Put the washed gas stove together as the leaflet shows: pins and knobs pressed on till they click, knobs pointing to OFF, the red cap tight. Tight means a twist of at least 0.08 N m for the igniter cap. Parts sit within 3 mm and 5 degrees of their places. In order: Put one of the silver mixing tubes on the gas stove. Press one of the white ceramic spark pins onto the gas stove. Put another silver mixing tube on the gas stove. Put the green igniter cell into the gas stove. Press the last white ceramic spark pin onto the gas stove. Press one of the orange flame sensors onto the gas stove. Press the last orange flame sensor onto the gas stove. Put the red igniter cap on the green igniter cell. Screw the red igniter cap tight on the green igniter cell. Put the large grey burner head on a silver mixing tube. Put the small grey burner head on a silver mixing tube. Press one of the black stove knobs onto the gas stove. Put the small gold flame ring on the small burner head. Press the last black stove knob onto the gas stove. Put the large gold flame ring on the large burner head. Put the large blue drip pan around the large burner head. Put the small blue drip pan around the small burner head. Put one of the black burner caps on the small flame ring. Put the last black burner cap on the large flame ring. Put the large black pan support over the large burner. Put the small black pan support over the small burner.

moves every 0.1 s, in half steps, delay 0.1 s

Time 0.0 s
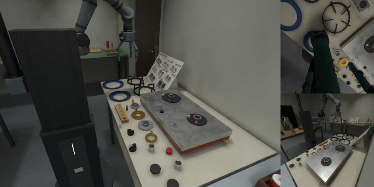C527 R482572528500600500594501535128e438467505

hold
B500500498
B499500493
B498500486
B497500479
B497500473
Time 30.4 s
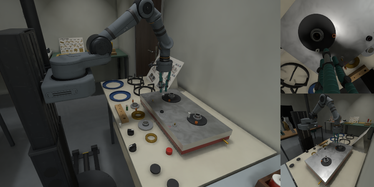C527 R538610484501600501536500407027e506491467

R390518484
R391518485
R391522485
R395526484
R408526488
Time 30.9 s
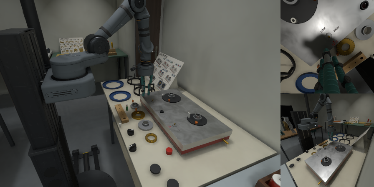C527 R506616479501600501535500406027e495484473

R421524489
R426524489
R424526489
R424530489
R442528491499500501500e453530490
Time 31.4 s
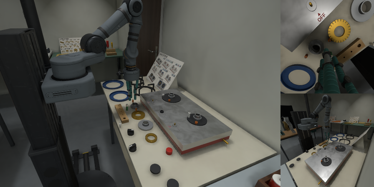C527 R485623477501600500535500406027e491491481

R462524493
R482512496
R499504499
hold
R500500500
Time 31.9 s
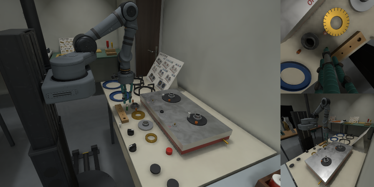C527 R480627476500600500535500406027e486494480

Re463496478
hold
hold
hold
hold
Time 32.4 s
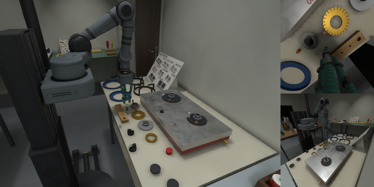C527 R480626476500600500535500407027e482493477

R500502500
R499512499
R501522499
R503526497
R501524499
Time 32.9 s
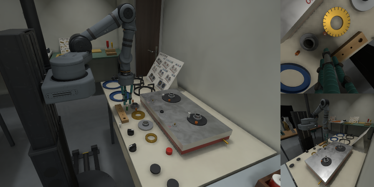C527 R480630476500600500535500406027e484497478

R499514499
R500506500
R501502501500500500500
hold
hold
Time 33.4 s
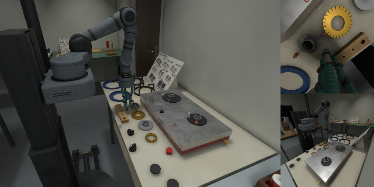C527 R480632476500600500535500406027e485500478

R499500499500500500473
hold
R500500500
hold
hold
hold
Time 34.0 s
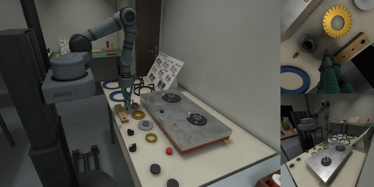C527 R480632476500600500535500406013e485500478

hold
hold
hold
hold
R503484497
R510466493
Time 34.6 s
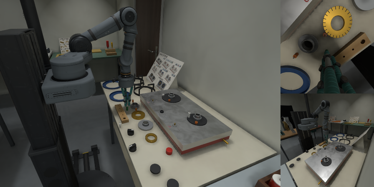C527 R480632476500600500535500406012e485498478

R530452481
R549448470
R569448458
R579452451e514458440
R584458448e511468441
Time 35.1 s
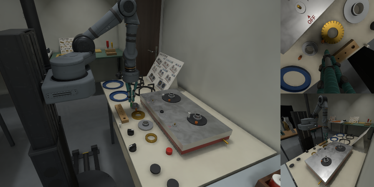C527 R492619468500600500535500406012e486485465

R584462446e517478446
R589466444e522484449
R590470446
R590474446
R587480446
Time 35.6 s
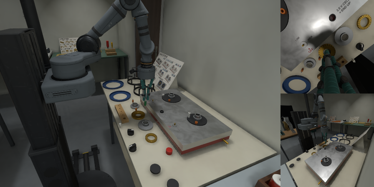C527 R513610455499600500535500406012e491482454

R582488448
R576494454
R554504468
R532514481
R513512493
